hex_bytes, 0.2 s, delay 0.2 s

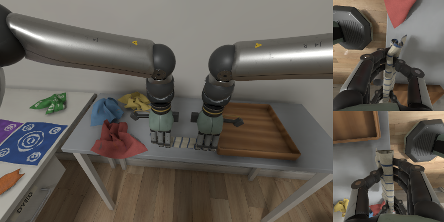R 131 457 358, -1 100 0, -10 0 -100, 13, tips 0 -18 145, 23 12 146, 0 12 147, -23 12 147. L -15 458 371, 1 100 0, 10 0 100, 5, tips 0 13 143, 23 0 146, 0 -9 146, -23 -11 146. Base. Camera 550, 0 66 76, 100 0 0

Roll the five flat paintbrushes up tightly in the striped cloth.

7FC90C831800800800FFF8008008008008008008008008008008008008066F2839800800800FFF800800800800800800800800800800800800800800800
